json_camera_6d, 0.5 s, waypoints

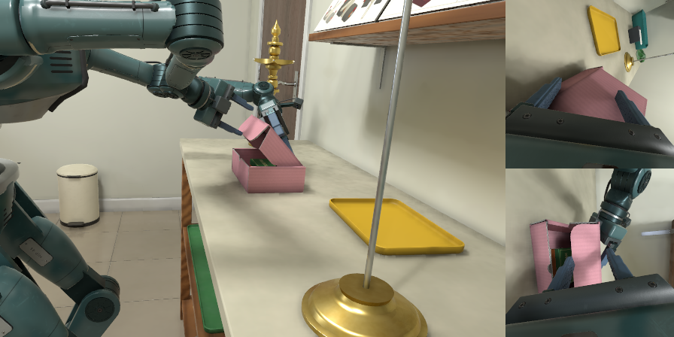R -26 -126 1014, 71 33 62, 41 -91 2, 60. L 87 -63 1047, 27 76 -60, -33 -51 -79, 100. Base. Camera 1096, 6 -97 -25
{"right": {"position": [-0.026, -0.126, 1.014], "rotation": [-0.577, -0.240, 0.780, 0.408, -0.913, 0.021], "gripper": 0.060}, "left": {"position": [0.087, -0.063, 1.047], "rotation": [0.904, -0.412, -0.117, -0.334, -0.510, -0.793], "gripper": 0.100}, "base": [0.000, 0.000, 0.000]}

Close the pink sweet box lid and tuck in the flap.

{"right": {"position": [-0.020, -0.092, 1.030], "rotation": [-0.590, -0.246, 0.769, 0.340, -0.940, -0.039], "gripper": 0.060}, "left": {"position": [0.078, -0.057, 1.050], "rotation": [0.831, -0.490, -0.262, -0.493, -0.430, -0.757], "gripper": 0.100}, "base": [0.000, 0.000, 0.000]}
